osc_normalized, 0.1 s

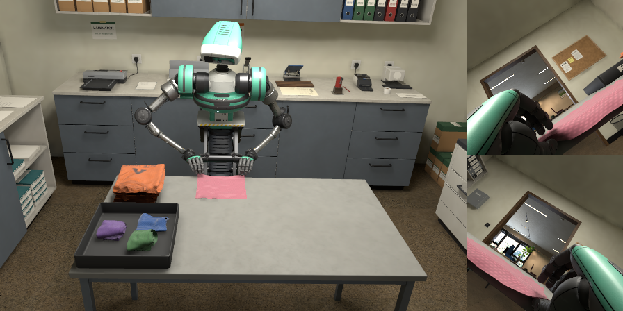R 420 -106 11, 83 25 -50, 47 15 87, 20, tips 15 29 124, 21 64 125, 4 65 125, -13 65 122, -28 68 110. L 421 101 10, 82 -23 -53, -51 14 -85, 13, tips 15 -33 125, 21 -61 125, 4 -61 125, -13 -61 122, -28 -63 110. Base. Camera 2249 -38 1012, -90 5 -44, 4 100 3

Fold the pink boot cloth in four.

[-0.002, -0.003, 0.002, -0.002, 0.010, 0.000, 0.67, 0.000, 0.000, 0.000, 0.000, 0.000, 0.000, 0.000, 0.000, 0.000, 0.000, -0.007, 0.000, 0.000, 0.000, 0.000, 0.000, 0.000, 0.000, 0.000, 0.000, 0.000, 0.73, 0.000, 0.000, 0.000, 0.000, 0.000, 0.000, 0.000, 0.000, 0.000, 0.000, 0.000, 0.000, 0.000, 0.000, 0.000, 0.000, 0.000, 0.000]
